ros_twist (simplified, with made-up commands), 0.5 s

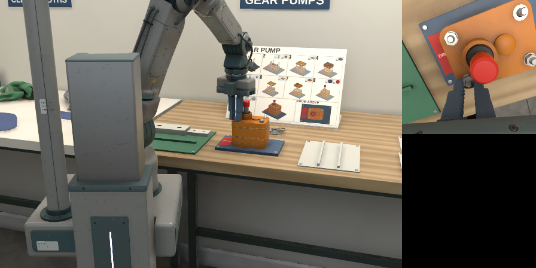R 314 -291 102, 0 0 -100, -54 -84 0, 12. Camera -1068 -212 492, 95 2 -31, 2 -100 -1

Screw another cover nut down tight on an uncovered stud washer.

twist: {linear: {x: 0.011, y: 0.005, z: 0.000}, angular: {x: 0.00, y: 0.00, z: -2.09}}
gripper: {position: 0.000}
